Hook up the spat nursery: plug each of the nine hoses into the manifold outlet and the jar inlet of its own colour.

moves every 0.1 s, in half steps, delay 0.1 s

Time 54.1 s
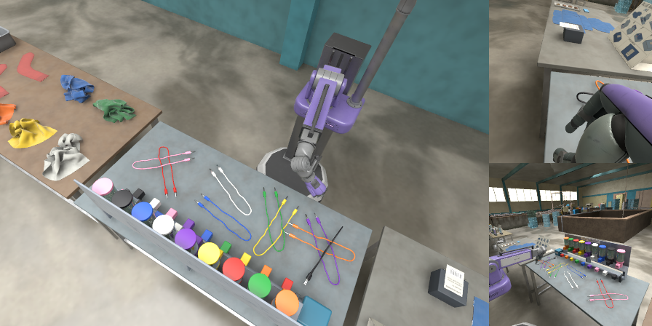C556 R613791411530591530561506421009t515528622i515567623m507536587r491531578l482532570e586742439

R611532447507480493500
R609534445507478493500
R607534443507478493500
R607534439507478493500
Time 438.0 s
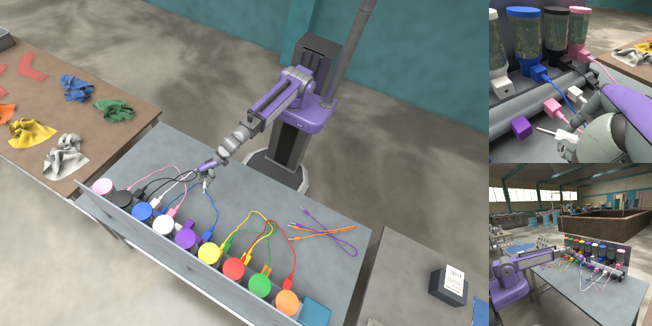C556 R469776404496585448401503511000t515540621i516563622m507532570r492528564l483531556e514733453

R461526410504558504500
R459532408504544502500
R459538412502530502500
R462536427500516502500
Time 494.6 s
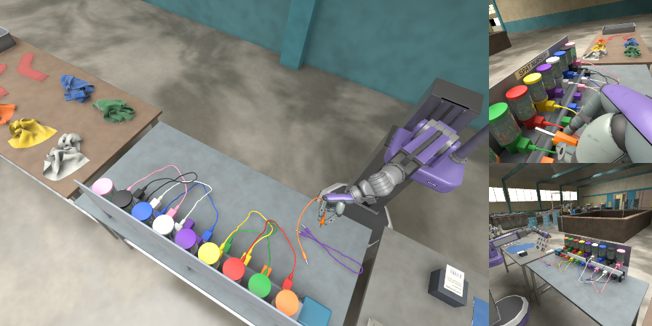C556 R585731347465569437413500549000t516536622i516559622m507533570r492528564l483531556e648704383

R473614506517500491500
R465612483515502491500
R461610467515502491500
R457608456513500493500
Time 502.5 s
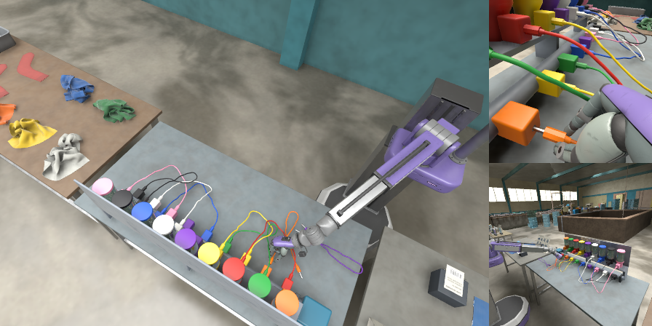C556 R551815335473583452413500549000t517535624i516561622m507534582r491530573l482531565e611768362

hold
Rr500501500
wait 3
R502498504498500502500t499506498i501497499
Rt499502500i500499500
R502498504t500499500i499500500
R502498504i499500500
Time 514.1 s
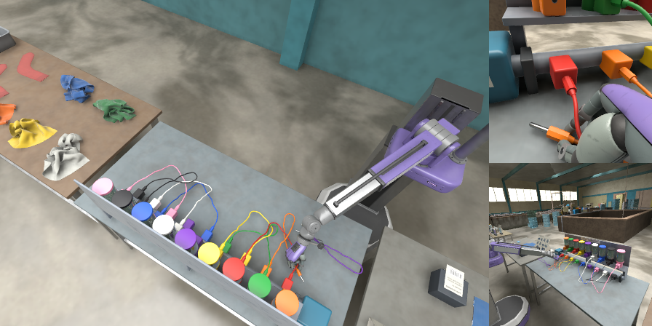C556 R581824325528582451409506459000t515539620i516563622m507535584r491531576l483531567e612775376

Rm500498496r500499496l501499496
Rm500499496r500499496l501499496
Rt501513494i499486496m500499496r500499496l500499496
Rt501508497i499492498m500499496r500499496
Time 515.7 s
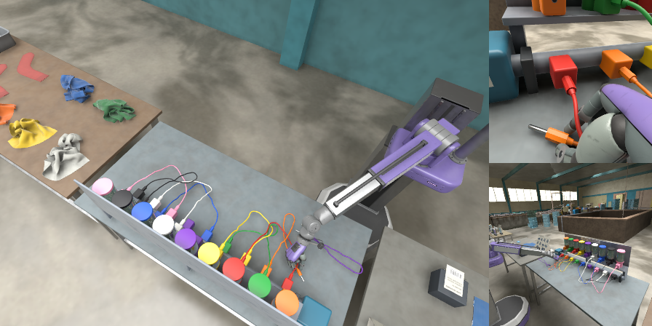C556 R581824325528582451409506459001t515533622i516563622m506534583r491529573l482531566e612775376

Rt500499500i499503500r500501503l500501502
Rt500501500l500501502
Ri499503500r500501502l500501504
R500500500502500500500i499504500l500500503
R500500498m499500501
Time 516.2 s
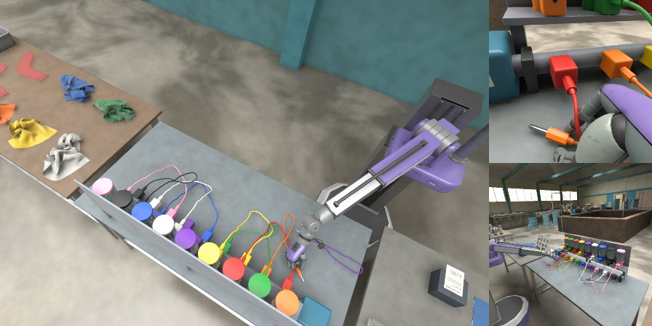C556 R582824325528582451409506459006t515529622i516564623m507538589r491531577l482532569e612775376

R502500494m499500500
R505500492
R505500488i499504500m500500499
R505500486
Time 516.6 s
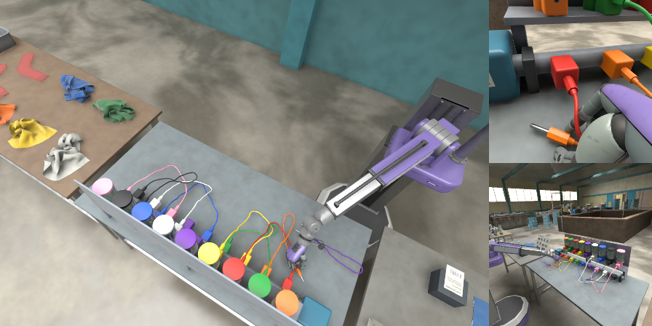C556 R582824325528583451409506459007t515530622i515565623m506537589r492531578l482532570e612775376

R505500486m500500499
hold
Rm500499499
hold
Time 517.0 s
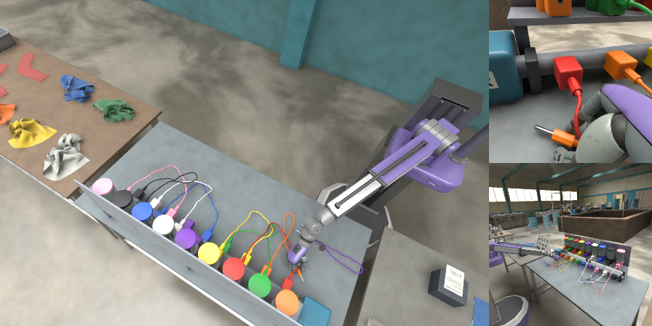C556 R583824323528583451409506459007t515530622i515566623m506537587r492531578l482532570e613775374

hold
Ri499502500m501500500
Rt500504500i500497500
Rt500505500i501496500
Rt500505500
R502500496t500505500i501496499
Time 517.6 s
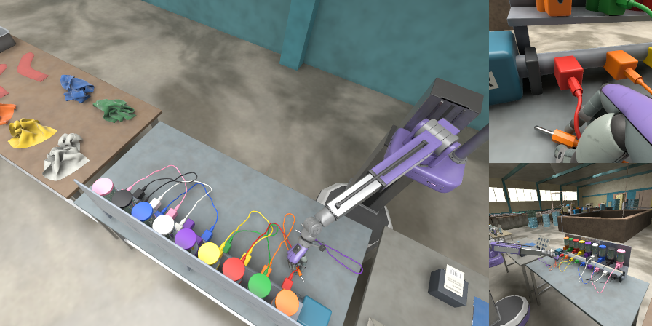C556 R582824323528583451409506459001t515533622i516563622m507536586r492531578l482532570e613775374

Ri501495499
R502500496498500500500t500500499i500499500
Rt500509496i501491498m499499498r500499498l501500499
R502500496502498500500t502518492i503482495m500498496r500499496l501499496
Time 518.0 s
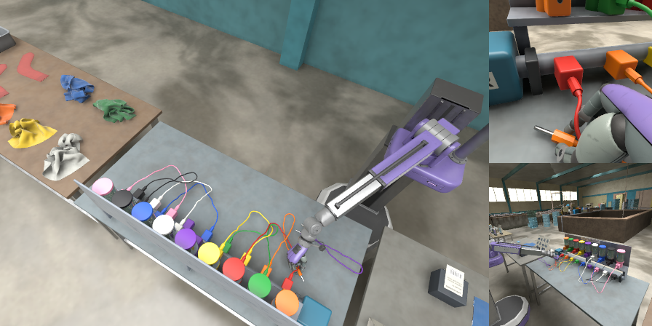C556 R582824323528582450409506459000t516535622i516562622m507536586r492531578l482532570e613775374

Rt502523490i504476492m500498496l502499496
R504498496500498500500m500498496r500499496l502499496
R504498496498500500500t503523490i503476491m500498496r500499496l502500496
Ri501476491m500499496r500499496l501499496
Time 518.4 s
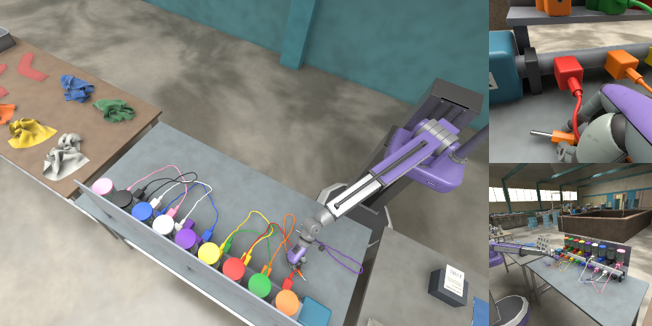C556 R582824323529582450409507459000t515537621i520561622m506534581r492530574l483531565e612775374

Rm500499496r500499496l501499496
Rm500499496r500499496l500499496
Rm500499496r500499496
R502498500500500500500m500499496r500499496
Rm500500496r500499496l500501499
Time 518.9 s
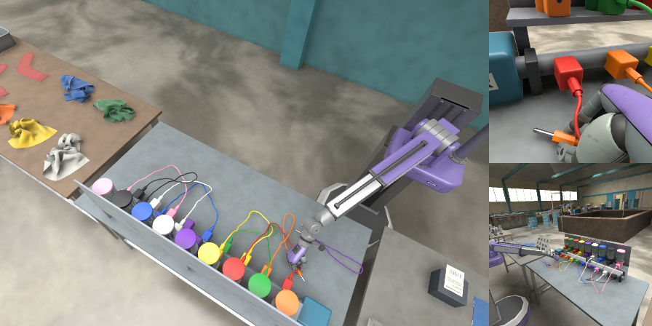C556 R582824323528582450409507459000t515537621i516560622m507532576r492529569l483530559e613775374

R502498500
hold
Rm500500498r500500498l500501499
R504498496t503518492i504480493m500501501r500501500l500500501
R504500496t501506497i501493498m500501503r500500503l500500506
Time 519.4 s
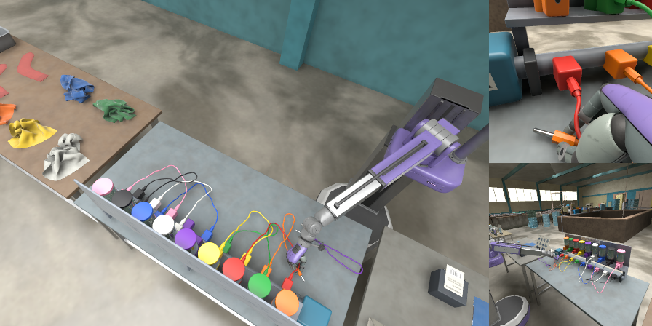C556 R582824323529582450409507460000t515537621i516560622m507532571r492528566l483531557e612775375

R504500496500498502500t500495500i499503500m500503509r499502509l500501508
Rt500493501i498505501m500502513l499502511
R502498496t500493501i499506501m500503511
R502498496500500500500t500494501i499506501r500501503l500500504
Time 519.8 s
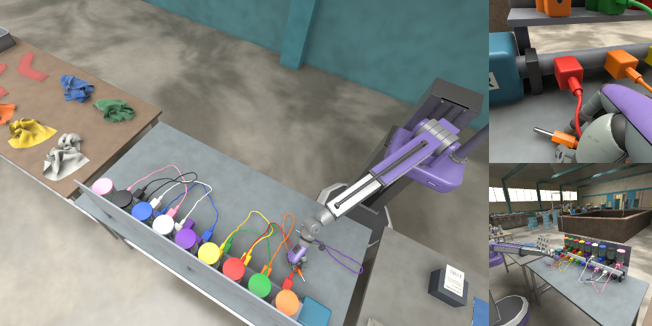C556 R583824323528582450409506459002t515532622i516563622m507534582r491530575l482532567e613776375

R502496498t500497500i499505500m499502504r500501502l500501502
R500492502t501500500r500501502
R495488508502498500500t500501500i499503500l500501502
R493482515l501500501
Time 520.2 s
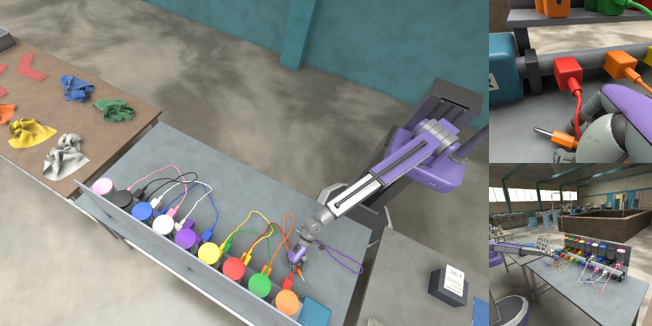C556 R583824323528582450409506459009t515528622i515567623m506536587r491531578l481533570e613775375

R490476521
R488472525
R488468527i500499500
R490462527i500498500
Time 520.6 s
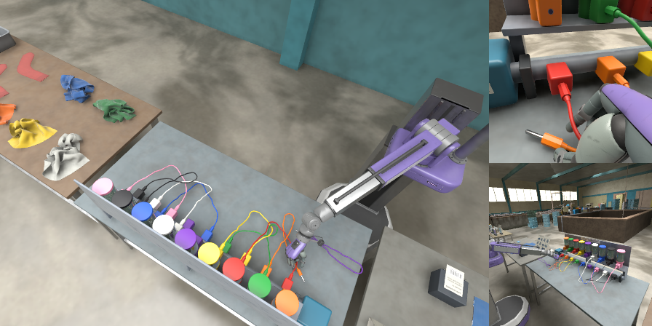C556 R580819327529582450409507459009t515529622i515569623m506537588r491531578l482532570e611772378

R492458523m500500499
R492456519i500498500
R495462514i500498500
R497472510
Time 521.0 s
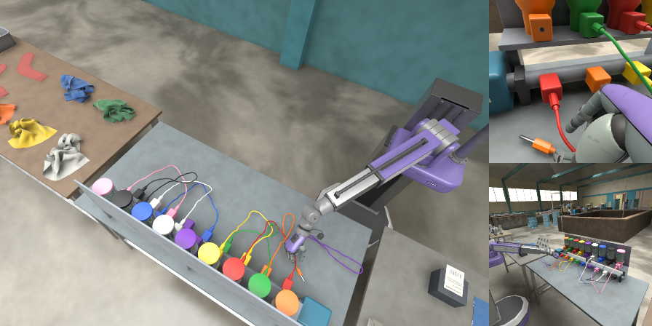C556 R579811332529582451409507458008t515529622i515567623m506537587r491531578l482532570e610765382

R500484506
hold
hold
hold
R505498492502502500500t500501500
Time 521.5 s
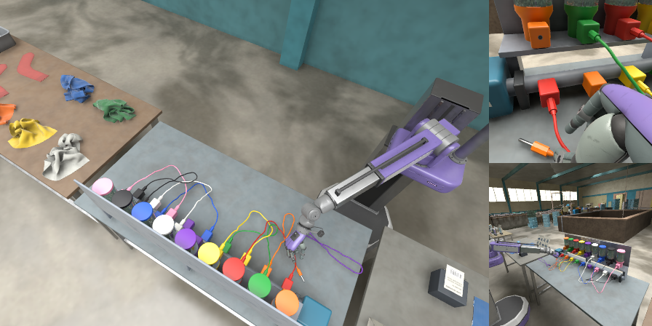C556 R578809333529582451409507458008t515529622i515566623m506537587r491531578l482532570e610762383

R511498483502506502500
R523502468504508502500
R529506460506510502500
R525520460508508503500
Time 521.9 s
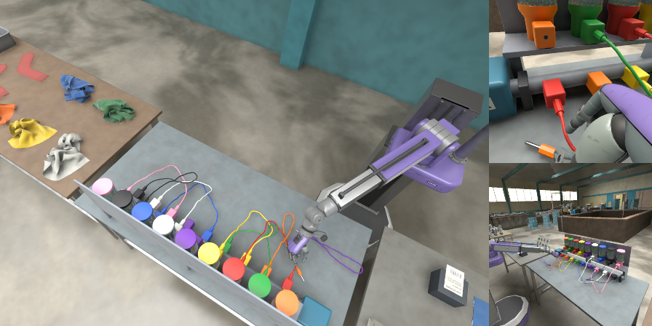C556 R581809328526583451408507462007t515530622i515566623m506537587r491531578l482532570e613762380

R517534467506508502500
R506546480504506502500
R497552492
R494546498
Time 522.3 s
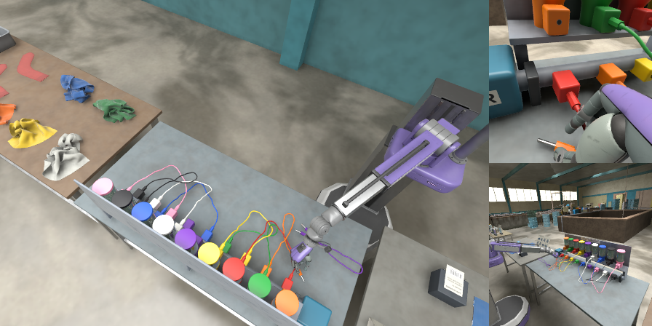C556 R583817322523585453406507467007t515530622i515566623m506537587r491531578l482532570e617766372

R496538498
R498524500
R500518500m501499500
hold
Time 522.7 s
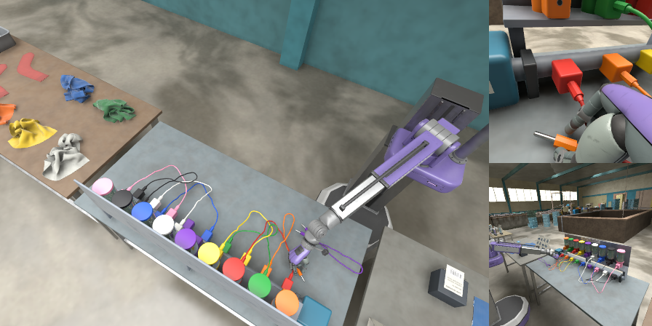C556 R582823322522586453406506467006t515530622i516565623m506537587r491531578l482532570e616772371

hold
hold
Rt500504500i500497500
R500504500498500496500t500506500i501495499
Ri501495499
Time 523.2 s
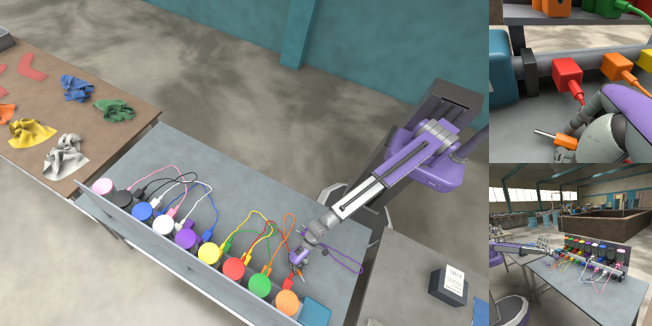C556 R582824322521586453406506467003t515531622i516563622m507536587r491531578l482532570e617773371

R500502502500500498500t500505499i500496499
R500502502500500498500t501508497i501494499m500500499r500500498
Rt502517493i502486496m500498496r500499496l501499497
Rt503525489i504477492m500498496l502499496
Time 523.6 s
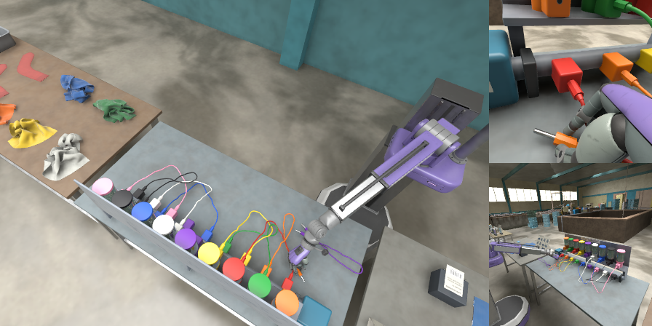C556 R582823322522585453406506467000t515534622i517560622m507536586r491531578l482532570e616773371

Rt503525489i504476491m500498496r500499496
Rm500498496r500499496l502499496
Rt503526489i504477491m500499496r500499496l501499496
Rm500499496r500499496l501499496
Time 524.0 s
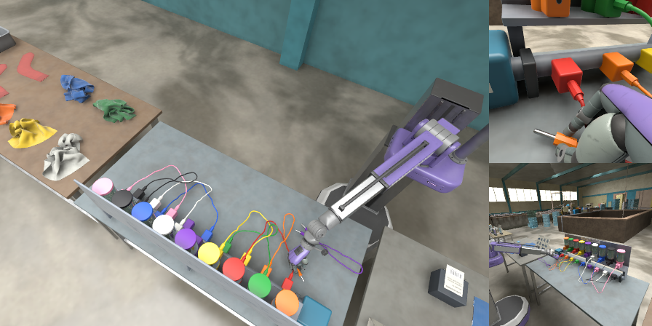C556 R582823322522585453406506467000t515534622i516558621m507534581r492530573l483531565e616773371

Rt503527488i504476490m500499496r500499496l501499496
R502504500498500498500m500499496r500499496l501500497
Ri503476490m500499496r500499496
Rm500499496r500499496l500501498
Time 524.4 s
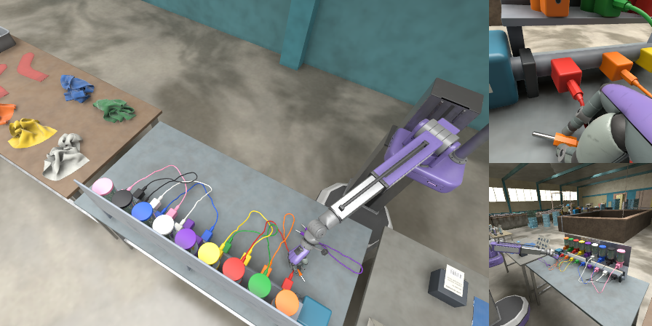C556 R582824322522585452406506467000t514535622i518558622m507533577r492529569l484530560e616773371

Rm500499496r500500496
Rm500499496l500501499
hold
Rt504522491i503482493m500500496r500500497l500500499
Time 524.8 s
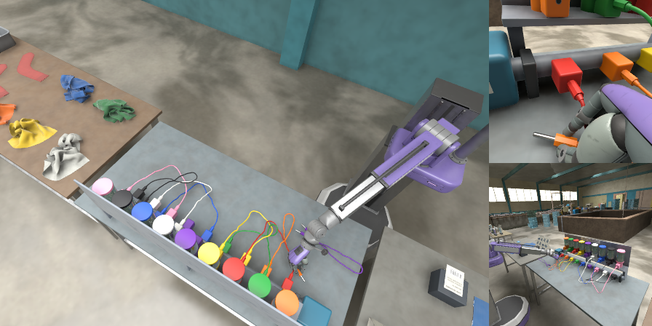C556 R582823321522585452406506467000t513534622i517557621m507533573r492528566l483531557e616773371

Rt503518493i502486495
Rt503516495i502488497
R502506502502500498500t503514495i501490497r500501498
R502510502t503513496i501492498m500499499l501500501
